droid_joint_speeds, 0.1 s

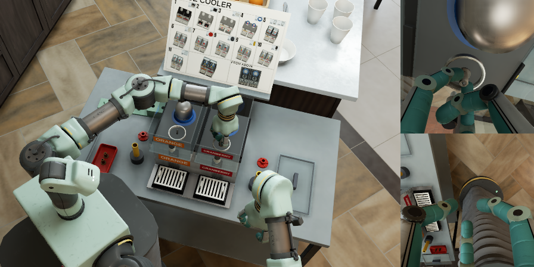R joints 113 61 -81 113 -127 146 -2, 393 -327 406, 0 0 -100, -100 0 0, 31, tips 0 -23 147, 20 12 147, -21 12 147. L joints 94 5 -93 57 -117 107 10, 604 10 236, -1 -3 -100, 99 -13 0, 22, tips 0 -28 102, 12 -7 148, -12 -7 148. Torso joints 384. Base. Camera -34 -498 1512, 39 38 -84, 74 -67 4

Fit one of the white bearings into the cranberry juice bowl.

[0.00, 0.00, 0.00, -0.01, 0.00, 0.00, 0.00, 0.78, 0.000, 0.000, 0.000, 0.000, 0.000, 0.000, 0.000, 0.000, 0.000, 0.00, -0.01, 0.00, -0.01, 0.00, 0.00, -0.01, 0.83, 0.000, 0.000, 0.000, 0.087, -0.024, 0.027, -0.076, -0.010, 0.020, 0.000, 0.000, 0.000, 0.00]
